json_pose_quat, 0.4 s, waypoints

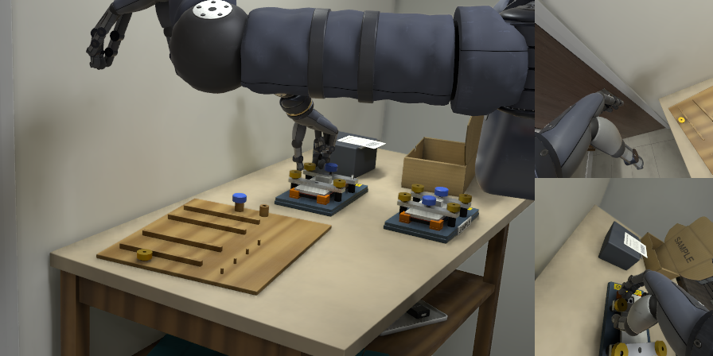R 518 -650 60, 0 0 -100, -50 -87 0, 39, tips 15 20 124, 24 73 125, 6 73 125, -10 41 63, -22 39 57. L 611 -4 357, 0 0 -100, -100 0 0, 96, tips 15 12 123, 21 -106 124, 4 -106 125, -13 -107 122, -28 -104 102. Base. Camera 72 1142 578, 28 -92 -29, -95 -30 6
{"right": {"position": [0.518, -0.650, 0.060], "rotation": [0.002, 0.966, -0.258, 0.000], "gripper": 0.039, "thumb": [0.015, 0.020, 0.124], "index": [0.024, 0.073, 0.125], "middle": [0.006, 0.073, 0.125], "ring": [-0.010, 0.041, 0.063], "little": [-0.022, 0.039, 0.057]}, "left": {"position": [0.611, -0.004, 0.357], "rotation": [0.000, 0.707, -0.707, 0.000], "gripper": 0.096, "thumb": [0.015, 0.012, 0.123], "index": [0.021, -0.106, 0.124], "middle": [0.004, -0.106, 0.125], "ring": [-0.013, -0.107, 0.122], "little": [-0.028, -0.104, 0.102]}, "base": [0.000, 0.000, 0.000]}

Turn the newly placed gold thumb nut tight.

{"right": {"position": [0.516, -0.649, 0.059], "rotation": [-0.001, 0.984, -0.177, -0.001], "gripper": 0.038, "thumb": [0.015, 0.021, 0.124], "ring": [-0.010, 0.041, 0.065], "little": [-0.021, 0.039, 0.060]}}
